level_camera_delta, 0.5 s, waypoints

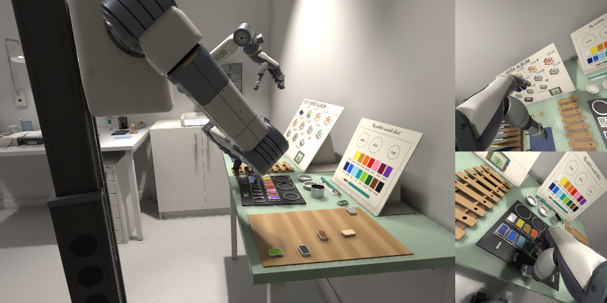R 61 365 882, 1 100 -1, 100 -1 1, 24, tips 15 19 124, 15 74 125, 6 43 73, -10 41 63, -22 40 56. L 168 50 1106, 0 100 0, -94 0 -34, 96, tips 15 12 123, 21 -106 124, 4 -106 125, -13 -107 122, -28 -104 102. Base. Camera 398, -1 28 96, 100 3 0

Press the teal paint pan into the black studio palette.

R499513500500500501501t500500500i500502501m500501501r500500502l501500503 L500500500 B500500500
